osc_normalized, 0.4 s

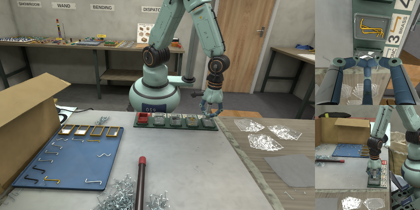R 251 261 47, 0 -1 -100, -91 42 0, 2, tips 0 -8 133, 7 3 133, -9 5 132. Base. Camera 1017 14 488, -89 1 -45, -1 100 4

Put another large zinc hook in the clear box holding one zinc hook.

[-0.009, 0.001, -0.027, -0.001, 0.005, 0.014, 1.00, 0.000, 0.000, 0.000, 0.000, 0.000, 0.000, 0.000, 0.000, 0.000, 0.000, 0.000, 0.000]
